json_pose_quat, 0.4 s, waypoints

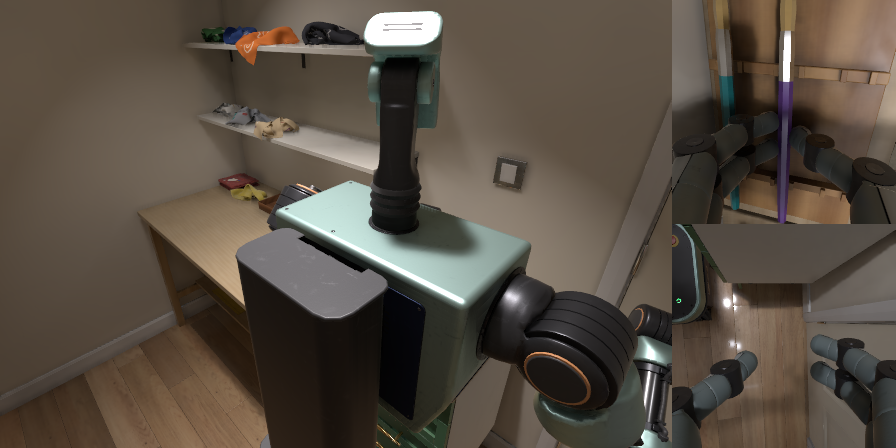R 458 -252 113, 20 26 -94, 98 0 21, 40, tips 0 -29 145, 12 28 146, -12 28 146. L 698 299 27, 22 0 -97, -97 1 -22, 6, tips 0 12 145, 12 -12 146, -12 -11 147. Base. Camera -315 -270 816, 61 64 -48, 71 -70 -3
{"right": {"position": [0.458, -0.252, 0.113], "rotation": [0.020, -0.687, -0.707, -0.165], "gripper": 0.040, "thumb": [0.000, -0.029, 0.145], "index": [0.012, 0.028, 0.146], "middle": [-0.012, 0.028, 0.146]}, "left": {"position": [0.698, 0.299, 0.027], "rotation": [0.080, -0.701, 0.705, -0.079], "gripper": 0.006, "thumb": [0.000, 0.012, 0.145], "index": [0.012, -0.012, 0.146], "middle": [-0.012, -0.011, 0.147]}, "base": [0.000, 0.000, 0.000]}

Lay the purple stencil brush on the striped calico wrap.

{"right": {"gripper": 0.041, "index": [0.012, 0.028, 0.147], "middle": [-0.012, 0.028, 0.147]}, "left": {"position": [0.694, 0.298, 0.050], "rotation": [0.079, -0.701, 0.705, -0.078], "gripper": 0.000, "thumb": [0.000, 0.005, 0.142], "index": [0.012, -0.006, 0.144], "middle": [-0.012, -0.004, 0.144]}}
